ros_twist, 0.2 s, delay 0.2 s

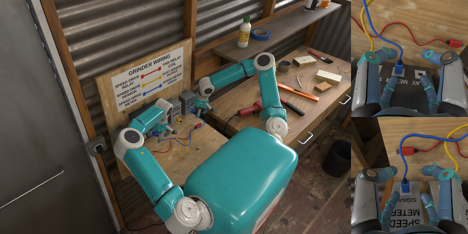R 483 -292 986, 24 -2 -97, 75 64 17, 63, tips 0 -36 123, 35 0 123, 0 40 123, -35 0 123. L 497 -8 993, 20 2 -98, -79 60 -14, 63, tips 0 35 123, 35 0 123, 0 -41 123, -38 0 123. Base. Camera -213 553 1964, 52 -51 -68, -70 -72 -1

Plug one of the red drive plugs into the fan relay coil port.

right_twist: {linear: {x: -0.081, y: 0.107, z: 0.024}, angular: {x: 0.03, y: 0.02, z: -0.30}}
right_gripper: {position: 0.058}
right_thumb: {thumb_x: 0.000, thumb_y: 0.000, thumb_z: 0.000}
right_index: {index_x: 0.000, index_y: 0.000, index_z: 0.000}
right_middle: {middle_x: 0.000, middle_y: -0.006, middle_z: 0.000}
right_ring: {ring_x: 0.000, ring_y: 0.000, ring_z: 0.000}
left_twist: {linear: {x: -0.023, y: 0.094, z: 0.006}, angular: {x: 0.00, y: -0.02, z: 0.93}}
left_gripper: {position: 0.058}
left_thumb: {thumb_x: 0.000, thumb_y: 0.000, thumb_z: 0.000}
left_index: {index_x: 0.000, index_y: 0.000, index_z: 0.000}
left_middle: {middle_x: 0.000, middle_y: 0.000, middle_z: 0.000}
left_ring: {ring_x: 0.000, ring_y: 0.000, ring_z: 0.000}
cmd_vel: {linear: {x: 0.000, y: 0.000}, angular: {z: 0.00}}
